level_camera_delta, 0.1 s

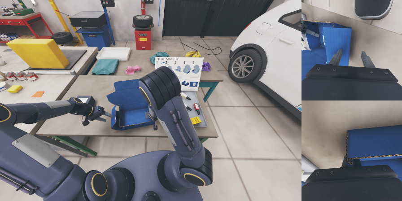R 9 683 406, -9 88 47, -98 0 -20, 9. L -302 629 349, 52 84 11, -83 54 -17, 62. Base. Camera 1588, 0 78 63, 100 0 0

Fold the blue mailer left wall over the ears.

R500503502502500500495 L533491508500500500501 B500500500
